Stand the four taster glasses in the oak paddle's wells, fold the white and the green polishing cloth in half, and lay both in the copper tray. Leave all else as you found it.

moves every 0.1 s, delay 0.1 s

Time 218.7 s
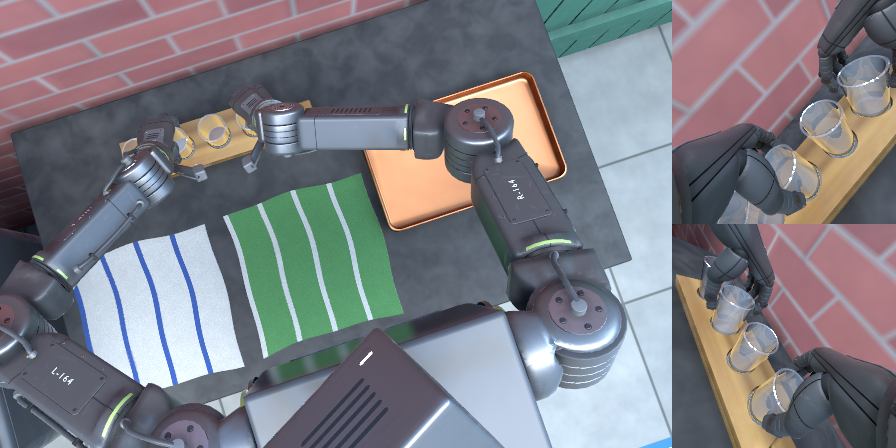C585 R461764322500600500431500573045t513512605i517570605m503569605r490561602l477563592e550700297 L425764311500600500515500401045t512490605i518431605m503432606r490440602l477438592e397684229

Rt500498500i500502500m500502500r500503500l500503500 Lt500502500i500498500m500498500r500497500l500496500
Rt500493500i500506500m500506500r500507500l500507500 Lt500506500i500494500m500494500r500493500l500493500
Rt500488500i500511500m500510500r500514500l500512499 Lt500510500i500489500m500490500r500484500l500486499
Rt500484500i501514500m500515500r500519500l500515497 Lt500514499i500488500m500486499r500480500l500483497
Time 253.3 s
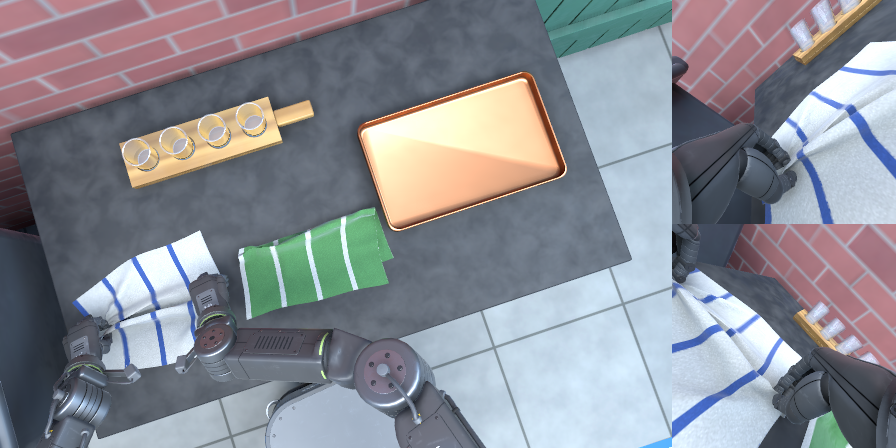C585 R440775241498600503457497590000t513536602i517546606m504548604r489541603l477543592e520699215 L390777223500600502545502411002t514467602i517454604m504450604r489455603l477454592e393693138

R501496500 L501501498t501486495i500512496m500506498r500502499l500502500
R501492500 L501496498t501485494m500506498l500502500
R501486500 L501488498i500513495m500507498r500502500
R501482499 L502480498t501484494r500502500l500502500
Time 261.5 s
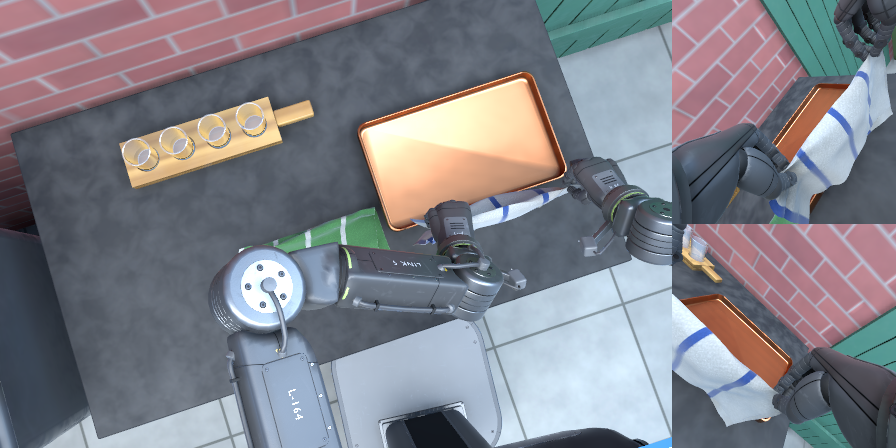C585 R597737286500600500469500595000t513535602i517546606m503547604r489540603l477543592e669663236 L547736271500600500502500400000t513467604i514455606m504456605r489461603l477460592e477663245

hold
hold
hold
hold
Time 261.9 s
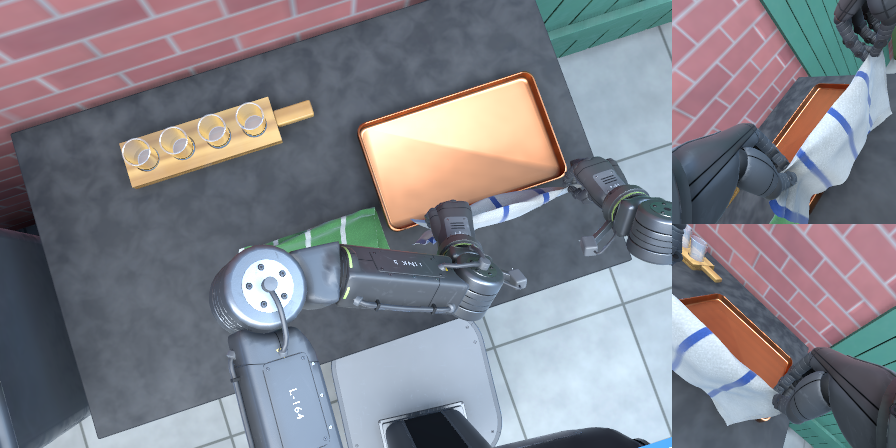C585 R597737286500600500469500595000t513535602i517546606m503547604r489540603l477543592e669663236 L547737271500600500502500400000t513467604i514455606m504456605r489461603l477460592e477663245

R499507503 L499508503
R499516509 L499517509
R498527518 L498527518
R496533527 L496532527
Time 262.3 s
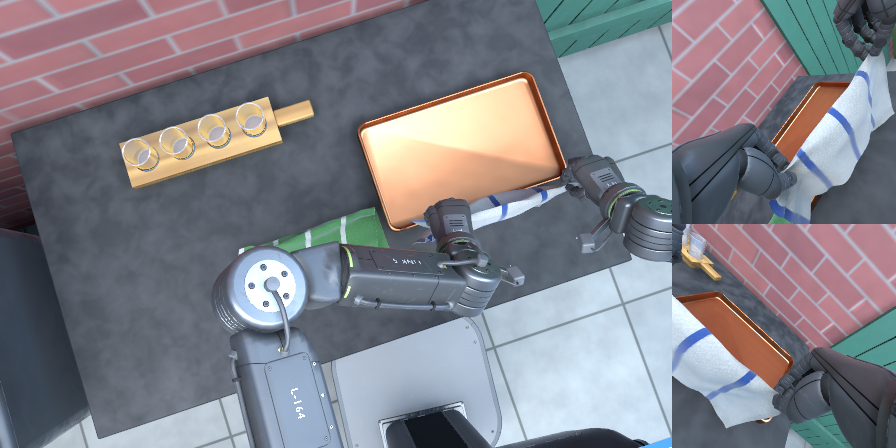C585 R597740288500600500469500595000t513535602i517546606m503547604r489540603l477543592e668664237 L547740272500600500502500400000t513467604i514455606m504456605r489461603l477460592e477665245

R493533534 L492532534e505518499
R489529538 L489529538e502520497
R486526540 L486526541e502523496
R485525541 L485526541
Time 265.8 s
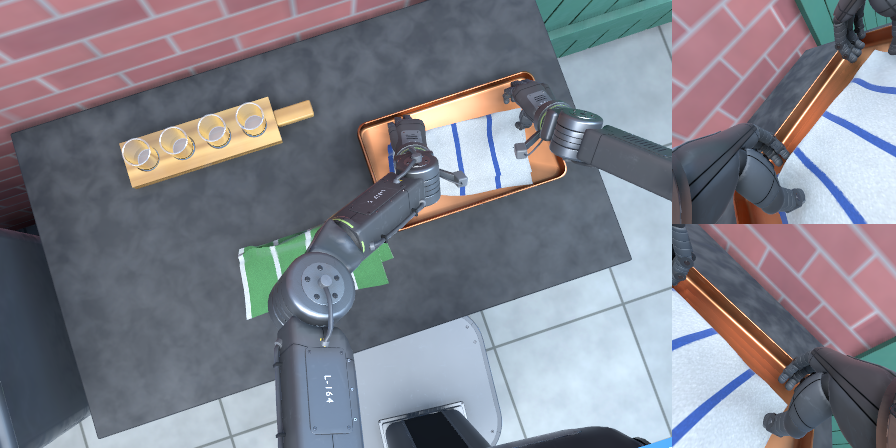C585 R586771328500600500468500595038t512514604i518565605m503564605r489565602l477566592e632681262 L535771312500600500502500400038t513486604i518435605m503436605r489435603l477433592e491687242

R485461489e509475503 L485463490500499500500
R470467478500499500500 L470467481500497499500
R455478469499498500500 L456479472499495499500e448478490
R446488464499497500500 L447489467499494499500e448485485
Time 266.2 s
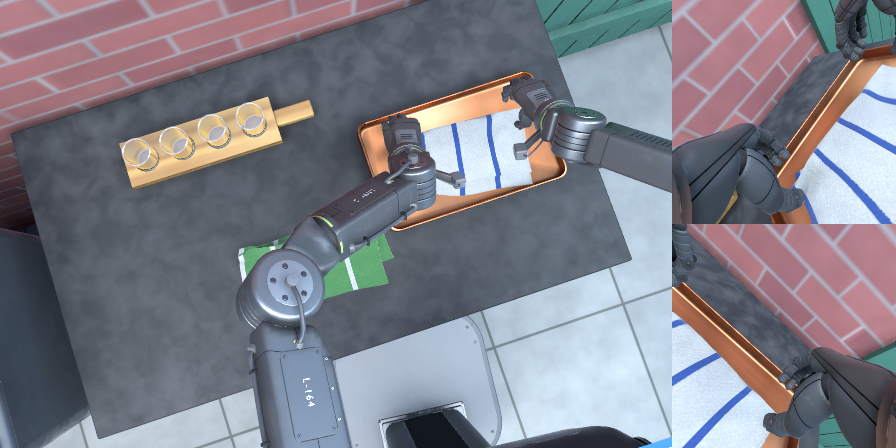C585 R580760324500600500468500595038t512514604i518565605m503564605r489565602l477566592e636673263 L530760309500600501504501400038t513486604i518435605m503436605r489435603l477433592e482679243

R442495462499497500500 L443496465499494500500e449488480
R443499462500497500500 L442499464499494500500e450493475
R443500461500497500500 L442500464499494500500e452493472
R443499461500497500500 L443501464499494500500e454493469
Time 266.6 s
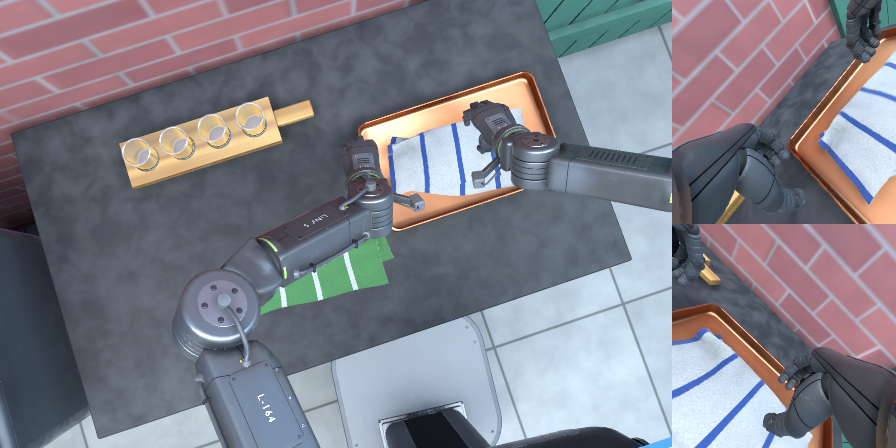C585 R561758312500600500465500594038t512514604i518565605m503564605r489565602l477566592e630674265 L511758298500600500511500401038t513486604i518435605m503436605r489435603l477433592e464675237

R443499461499497500500 L443501464499493500500e457493467
R443499462 L443500464499493500500e459493464
R443499462499497500500 L443500464499494500500e461493461
R443500461 L444500464499494500500e464493459
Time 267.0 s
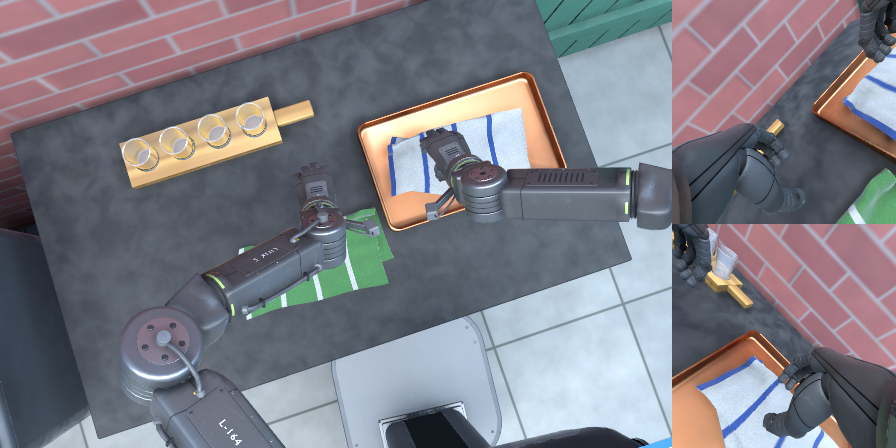C585 R541758300501600499462501593038t512514604i518565605m503564605r489565602l477566592e619678267 L492758286501600500518499402038t513486604i518435605m503436605r489435603l477433592e448672225

R443500461500497500500 L444501465499493500500e468493459
R444501462500497500500 L444501465499492500500e471494457
R446505463500497500500 L447506466499494500500e476497459
R450511466 L452512469e481501462
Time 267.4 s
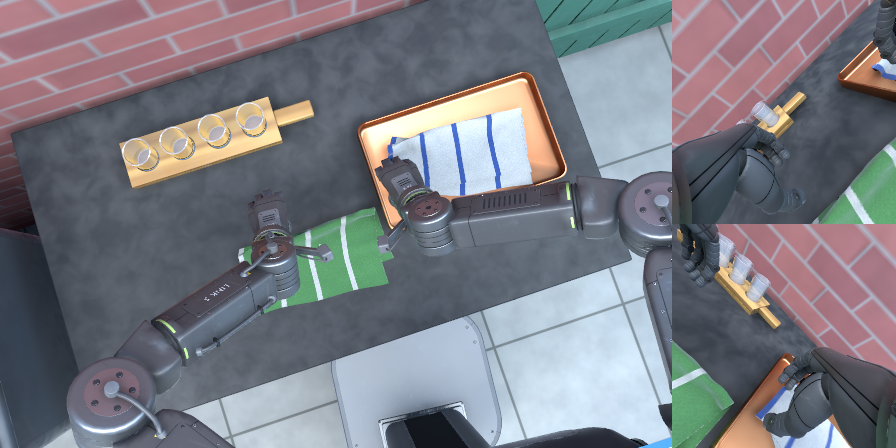C585 R522759287501600499459502591038t512514604i518565605m503564605r489565602l477566592e603682268 L472759274501600499526499403038t513486604i518435605m503436605r489435603l477433592e436670211

R460515472 L461516475e486507466
R471515479 L471516481
R484511488 L483511488
R493506494
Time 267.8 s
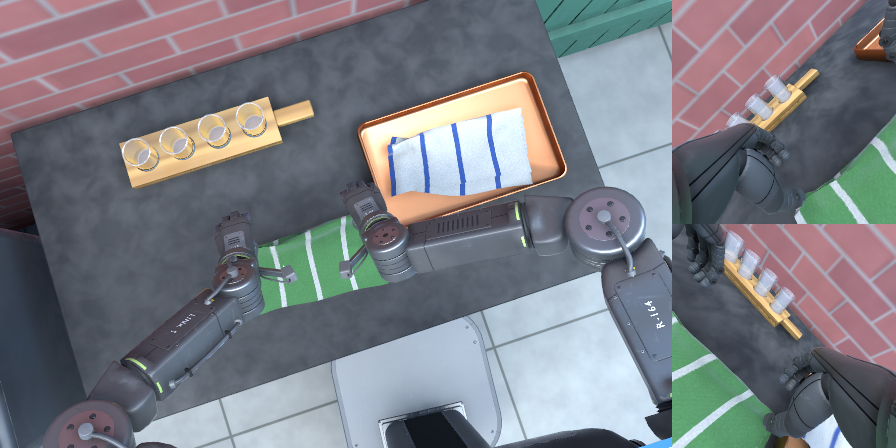C585 R508763278501600499458502591038t512514604i518565605m503564605r489565602l477566592e588687264 L459764266502600498528498404038t513486604i518435605m503436605r489435603l477433592e430671199

R499502498
hold
hold
hold
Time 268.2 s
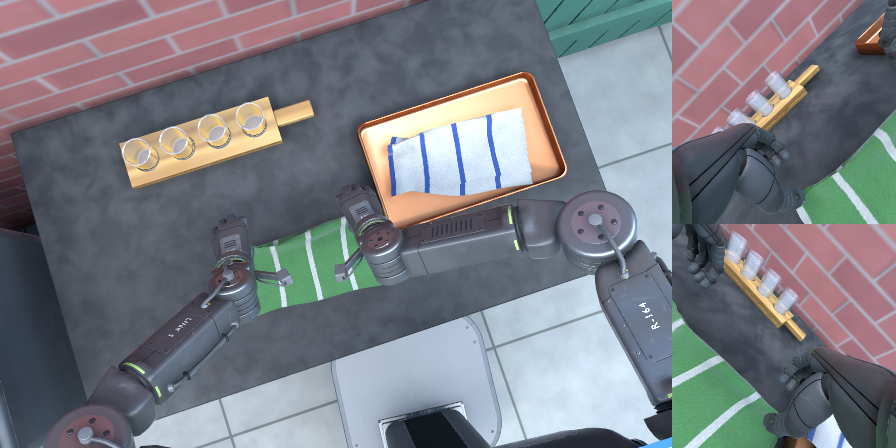C585 R507764278501600499458502591038t512514604i518565605m503564605r489565602l477566592e586689263 L458765266501600498528498404038t513486604i518435605m503436605r489435603l477433592e430672197

hold
hold
R503499500 L503499500
hold
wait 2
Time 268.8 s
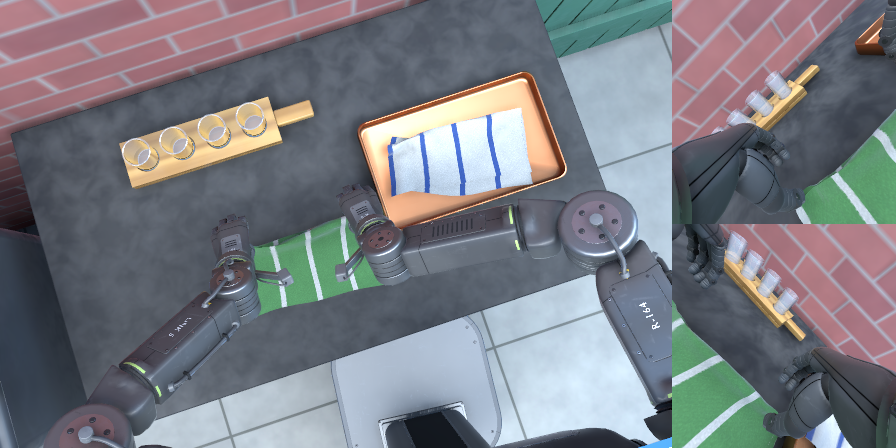C585 R507764278501600499458502591038t512514604i518565605m503564605r489565602l477566592e586689263 L458765266501600498528498404038t513486604i518435605m503436605r489435603l477433592e430672197

hold
R501506499500498500500 L501505495500497501500
R501512498500496501500 L500511491500495501500
R501520498499494501500 L500519488500494501500
R501523498499494501500 L499522488500494500500
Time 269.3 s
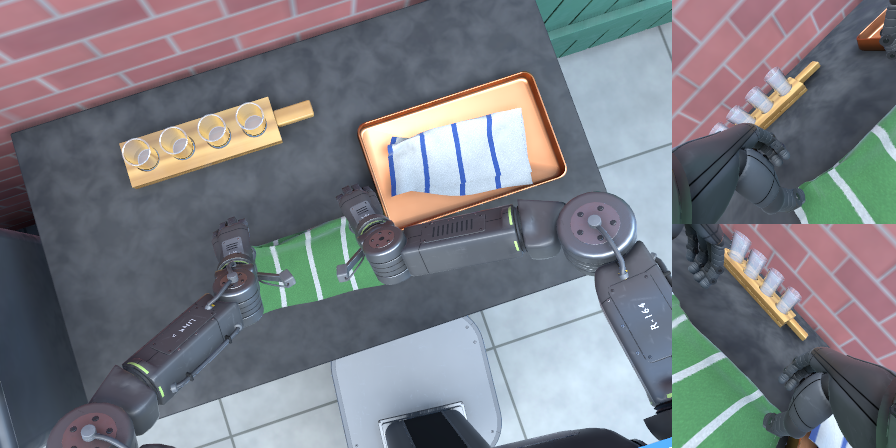C585 R507767277501600499456502590038t512514604i518565605m503564605r489565602l477566592e586689263 L458767264501600498531498405038t513486604i518435605m503436605r489435603l477433592e430673197

R501523499500495500500 L500522491
R501519499 L501518495
R502514500 L501513498500499501500
R502511499 L501509499
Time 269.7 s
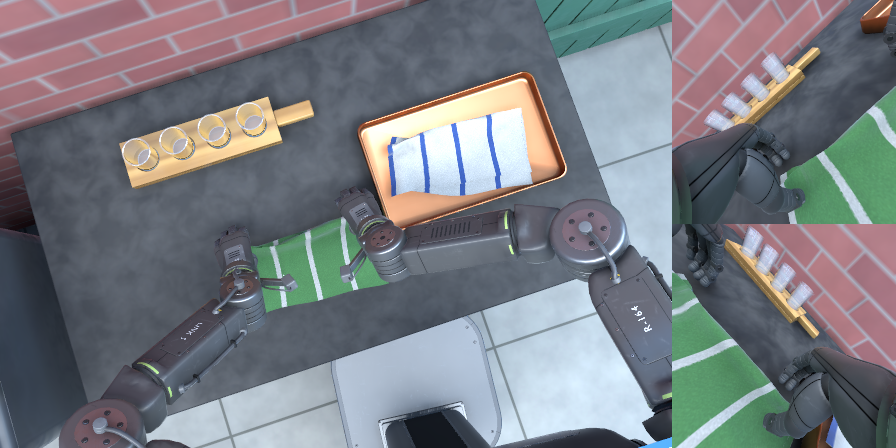C585 R507774277501600498451502587038t512514604i518565605m503564605r489565602l477566592e586693261 L458775262501600498535498406038t513486604i518435605m503436605r489435603l477433592e431678197

R501507499 L501506499
R501505499 L501505499
hold
hold
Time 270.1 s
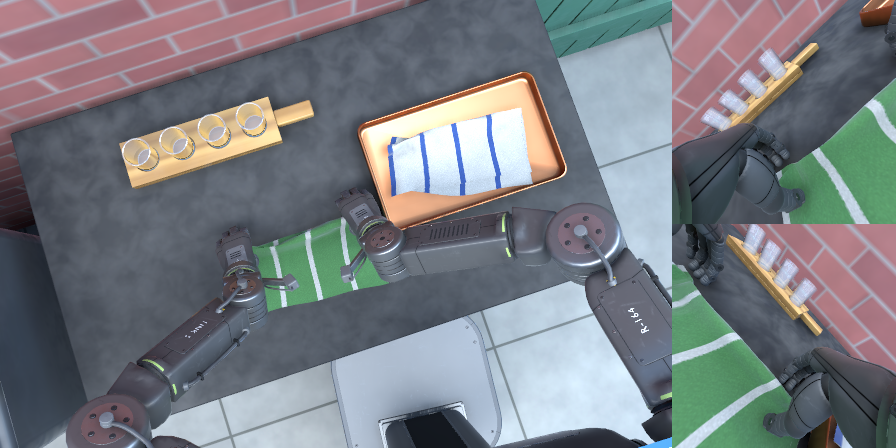C585 R507777277501600498451502587039t512513604i518565605m503564605r489565602l477566592e585695259 L458777262500600498535498407038t513486604i518435605m503436605r489435603l477433592e432680198

hold
Rt501503500i500498500m500498500r500497500l500498500 Lt500497500i500502500m500503500r500504500l500503500
R501502499t500505500i500496500m500495500r500495500l500495500 L501502499t500495500i500504500m500505500r500506500l500505500
R501503499 Li500504500l500505500
Ri500496500r500495500l500495500 L501503499t500495500i500504500m500505500r500506500l500505500
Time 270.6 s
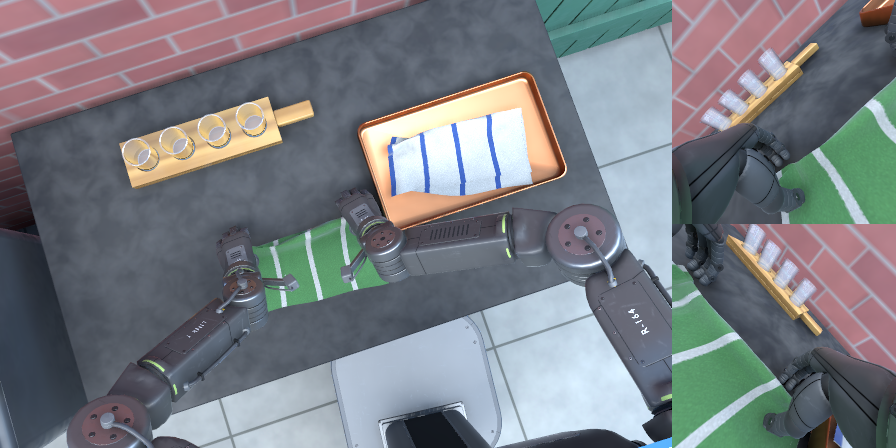C585 R507777277501600498451502587038t512514604i518564605m503564605r489563602l477565592e585695259 L458777262500600498535498407037t512486604i518437605m503436605r489438603l477436592e432680198

Rt501505500i500496500m500495500r500495500l500495500 Lt500495500i500504500m500506500r500506500l500505500
Ri500496500r500495500l500495500 Lt500494500i500504500r500506500l500505500
Rt501506500i500496500r500495500l500495500 Li500504501r500506500l500505500
Rt501506500i500496501m500494500r500495500l500495500 Lt500493499i500504500m501506499r500506500l500505500
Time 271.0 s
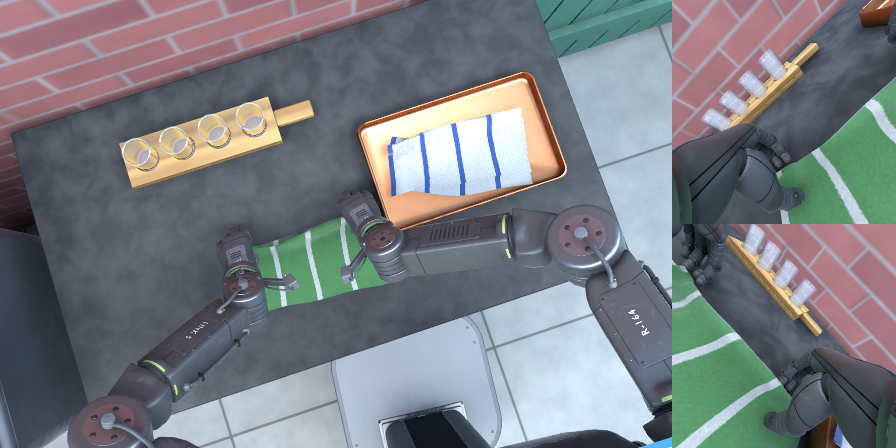C585 R507777277501600499451501587033t512515605i518558605m503564605r489557602l477558592e585695259 L458777262500600498535498407032t512485605i518442605m503437606r489446603l477442592e432680198

Rt500507500i500496501r500495500l500495500 Lt501498499i500505500m501507499r500506500l500505500
Rt500502499i500495500r500495500l500495500 Li500506500r500506499l500505500
Ri500493499m500494499r500495500l500494500 Lm500505500r500506499l500505500
R502503499500500500500i500493499m500493499r500495500l500494500 Li500507499m500504500r500506500l500505500
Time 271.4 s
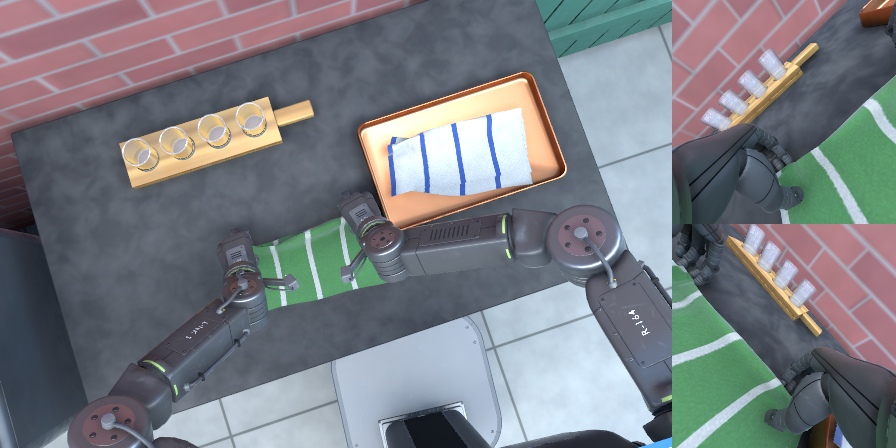C585 R507777277501600499451501587029t512517605i518554606m503563606r489551602l476552592e585695259 L458777262500600498536498407026t512484604i518445606m504443605r489453602l477448592e432680198

Rr500495500l501494500 L501503498i500508499m500504500r500505500l500505500
R502503498i500496500r500495500l501494500 Lm500505500r500505500l500505500
Ri500496500r500495500l500494500 Li499508499m500505500r500504500l500505500
Ri500496500r500495500l500495500 Li499509499m500505500l501505500
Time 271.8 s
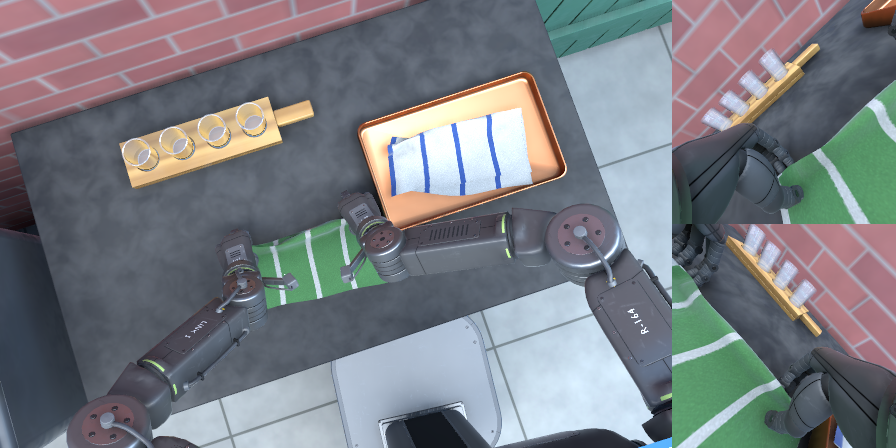C585 R507777278500600499451501587025t512516604i518547605m503561605r489545602l477545592e585695259 L458777262500600499536499407022t513483604i518448607m504448605r489459602l476454592e432680198

Ri500495500m501494500r500495500 Li499510498m500505500l501505500
Ri500495500 Li500511498m500505500
R502504498i500494499 Li500512497m500505500
Lm500505500
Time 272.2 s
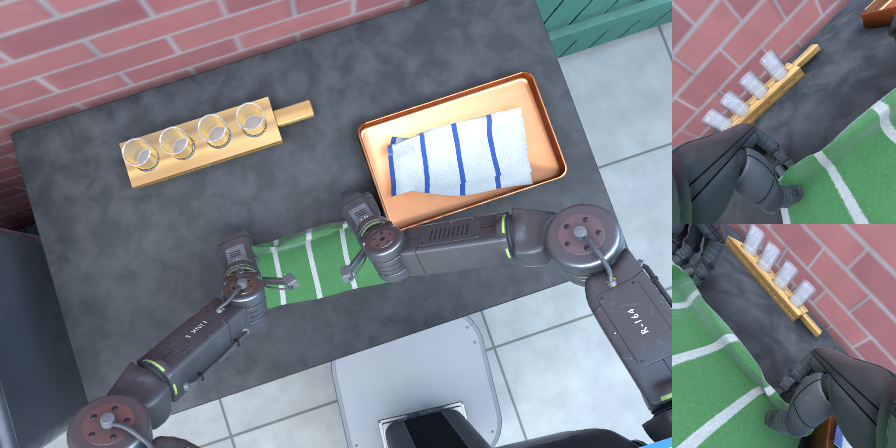C585 R507777278500600499451501587023t512517604i518543606m503561606r489539602l477540592e585695259 L458777262500600499536499407017t513482604i518450607m504454605r489462602l477460592e432680198

Rm500494500 Lm500505500
Lm500505500
Lt500489499i499505498m500503499
Rm500493499 Lt501479496i498509496m500505497
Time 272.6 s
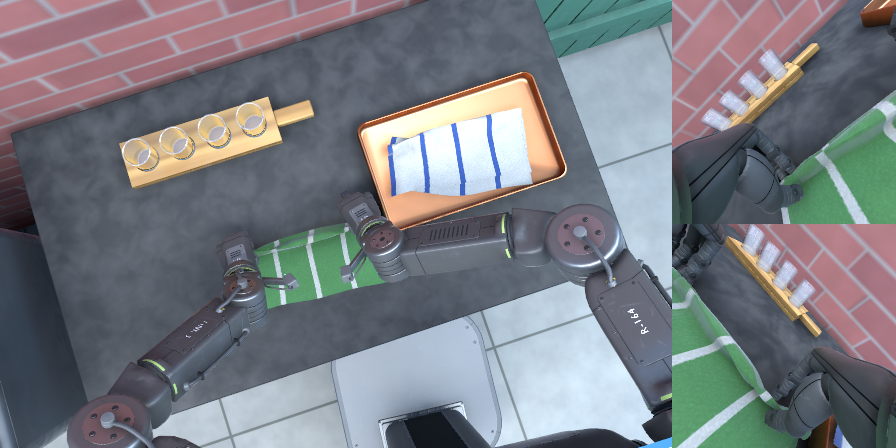C585 R507777278500600500451500587019t512517604i518537604m503560606r489538602l477540592e585695259 L458777262500600499535499407010t513482604i518460605m503458606r489462602l477460592e432680198

Lt502473493i498512494m501507496
Rt501506500i500499500m500498499r500504500l500503500
Rt501514498i499495498m500495498l500504500 Li500511494
R502504498499501500500t502522495i498491496m501492498l500503500 Lt502479492m500507497
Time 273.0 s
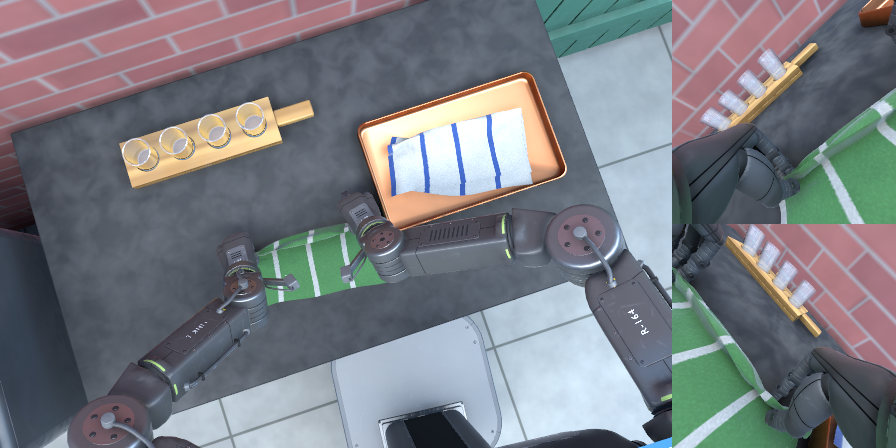C585 R507777278500600500451500587018t512518604i518537604m503560606r489539602l477541592e585695259 L458777262500600498535498407001t513475604i517462604m504459605r489462602l477460592e432680198

Rt503525493i498490495m501491498r500501500l500501500 Lt502479492
R501502501t503522493r500499500l500499500 Li498512494
R501499501500500500500t503522493i498493496m500496499r500498500l500498500 L500499500
R501494501r500497500l500498500 L500494499
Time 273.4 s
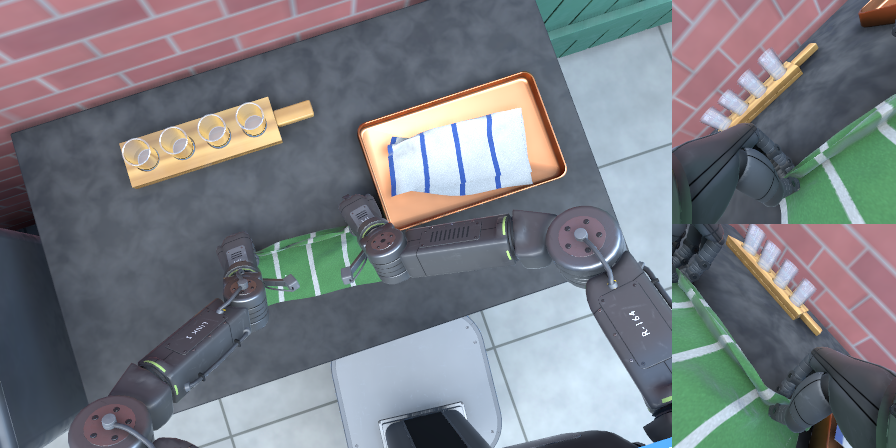C585 R507777277500600499451501587006t512525604i518534603m504551603r489542602l477543592e585695259 L458777261500600498535498407001t513474604i518461604m505460605r489462602l477460592e433680199

R501486500t503521493m500498500l500497500 L500486499t502479492m500508496
R501479499t503520493m500498500r501498500 L501478499
R502476499m500498500 L502475498
R502478499t504518493m500498500 L502477498t502478492
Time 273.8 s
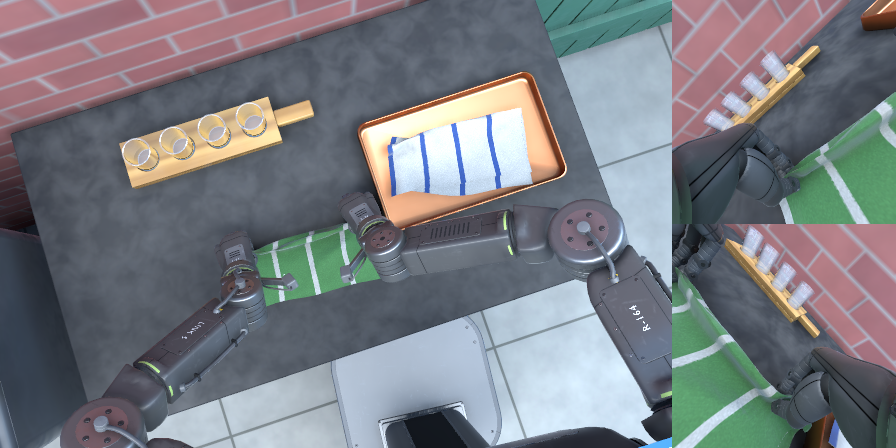C585 R507774278500600499451501587001t511530603i518538604m504549603r489539602l476540592e586693261 L458774262500600498536498407001t513474604i518461604m506461605r489462602l477460592e431678197

R501485500 L501485499
hold
Rt504517493m500499500
R501499499
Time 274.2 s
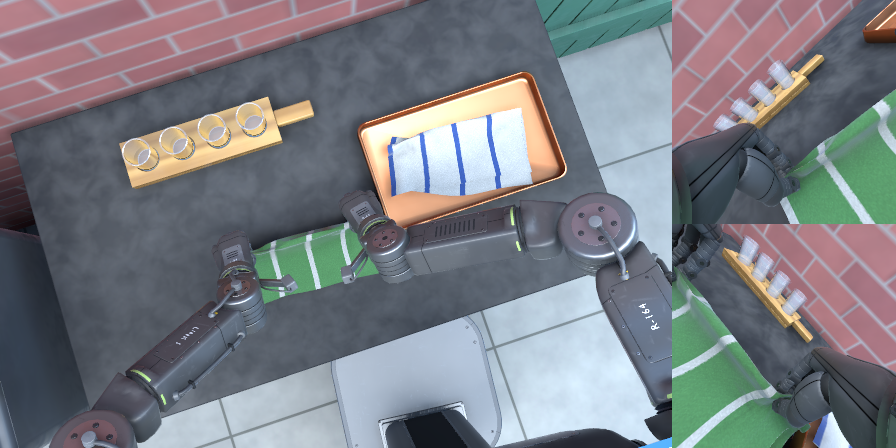C585 R507768277500600499451501587000t511531603i518539604m504547603r490538602l477540592e587690263 L458768261500600498535498406001t513474604i518461604m506461605r489462602l477460592e430675195

hold
hold
R501490502 L500490501
R499478504 L499479504501500500500
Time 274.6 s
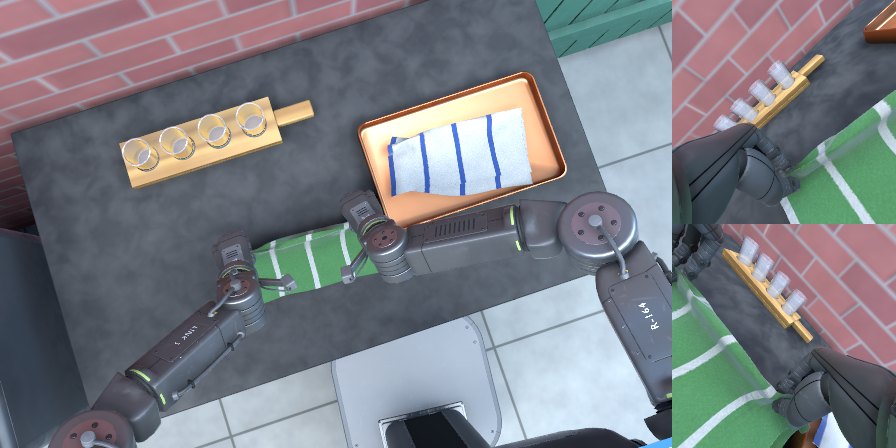C585 R507768277500600499451501587000t511531603i518539604m504547603r490538602l477540592e587690263 L458768262500600498535498407001t513474604i518461604m506461605r489462602l477460592e430675195

R498463508 L498463508e494480494
R499452510 L499451511
R504445512501500500500 L503444512501500500500
R511443512 L512444512501500500500
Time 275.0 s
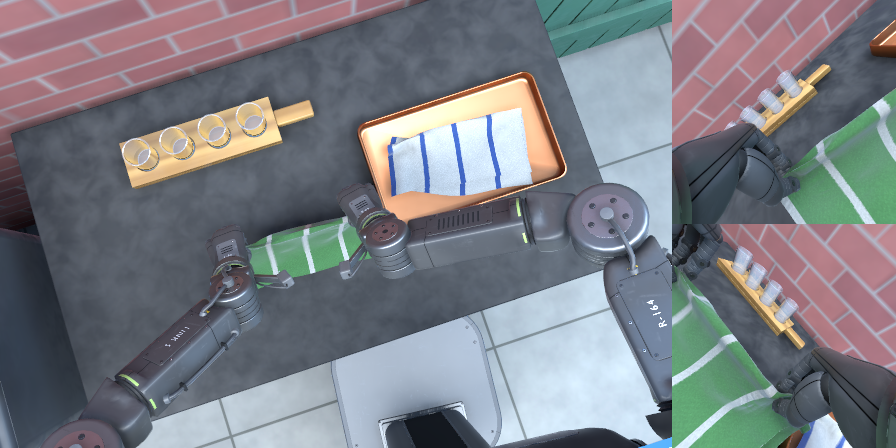C585 R507758280500600499451501587000t511531603i518539604m504547603r490538602l477540592e588684265 L457758264500600499536499407001t513474604i518461604m506461605r489462602l477460592e428670193

R526451511501501501500 L526451510501503500500
R540461509500502501500 L541461509501505500500e504489517
R553475506500504500500 L553475506500507500500e508495527
R559486503500504500500 L560486504500507500500e512499535
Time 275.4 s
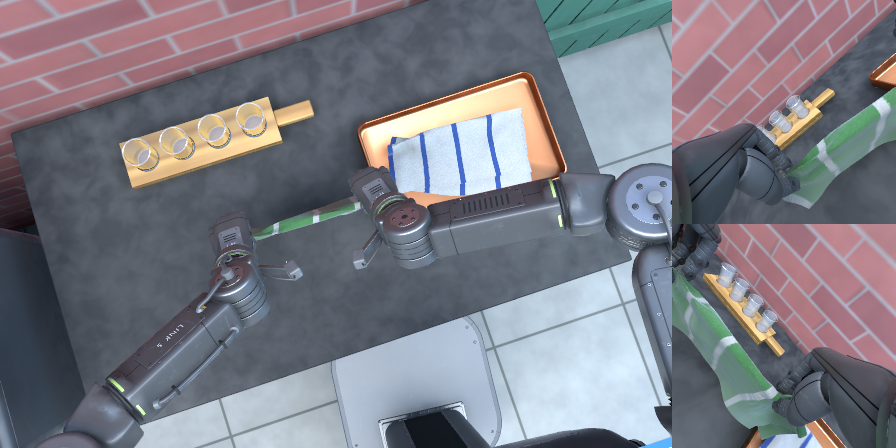C585 R513741284499600500452499588000t511532603i518539604m504547603r490538602l477540592e597673270 L464741268501600500533500406001t513474604i518461604m506461605r489462602l477460592e427664193

R562494501500504500500 L563494502500507500500e516503540
R563498501500504499500 L563498500500507500500e521507543
R564499500500504499500 L563499500500507500500e524508544
R564500500499504499500 L563498500500507500500e527508544
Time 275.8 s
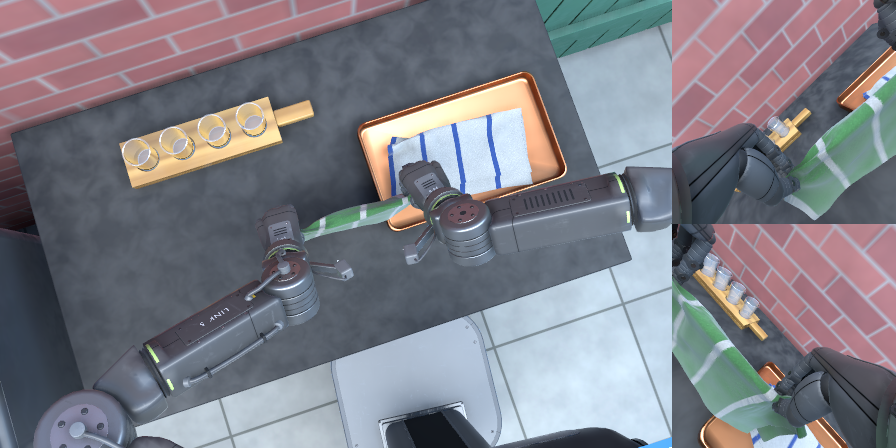C585 R533737285499600501456499590000t511532603i518539604m504547603r490538602l477540592e616669270 L484738269500600500526500403001t513474604i518461604m506461605r489462602l477460592e432664206

R564500500499504500500 L563498500500507500500e531509544
R564500500499504500500 L563498500500507500500e535510543
R563499500500504500500 L563498500500507499500e540503544
R563499500500504499500 L563498501500507499500e547490547
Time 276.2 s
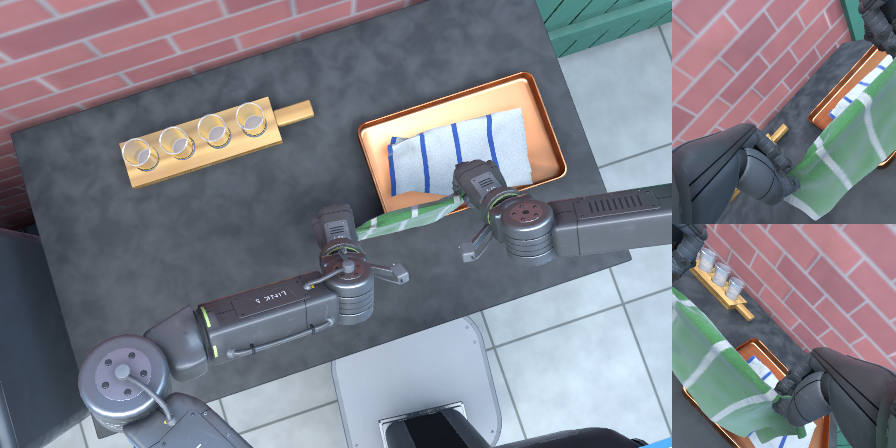C585 R554737285499600500460500592000t511532603i518539604m504547603r490538602l477540592e636667264 L505737270500600500518500402001t514474604i518461604m506461605r489462602l477460592e442667220

R562498500500504499500 L563498500500507499500e556476549
R562499500500504500500 L562498500501507500500e560475545
R561498500500504500500t504517493 L560498500501507500500e562475539
R558499500500504500500 L557498500500507500500e556486529
